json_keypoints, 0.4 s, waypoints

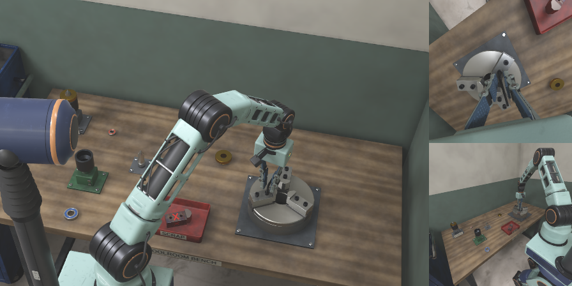R 493 -300 144, 1 0 -100, 27 96 0, 18. Base. Camera -752 -324 1592, 68 11 -72, 18 -98 3
{"arm": {"points": [492.8, -299.7, 263.7, 488.3, -318.1, 143.7, 498.6, -281.5, 143.7]}, "base": [0.0, 0.0, 0.000]}

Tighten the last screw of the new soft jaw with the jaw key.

{"arm": {"points": [492.3, -299.9, 262.6, 490.3, -309.8, 142.6, 495.7, -290.5, 142.6]}, "base": [0.0, -0.1, -0.001]}
